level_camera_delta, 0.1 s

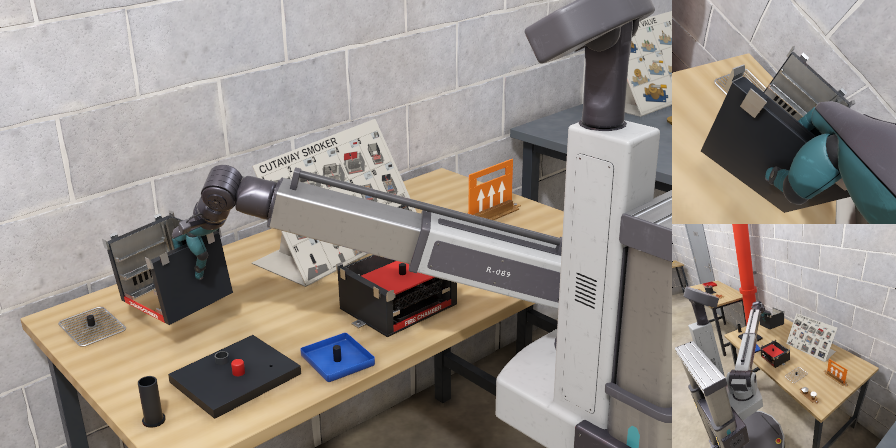R -337 805 1577, 1 100 -1, -72 1 69, 17, tips 17 28 122, 23 65 123, 4 55 120, -12 56 119, -28 61 108. Base. Camera 959, -2 41 91, 100 6 0

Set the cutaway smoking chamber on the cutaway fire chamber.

R501486495503481503485t506551465i497467487m501491495r500496499l500499500 B500500500
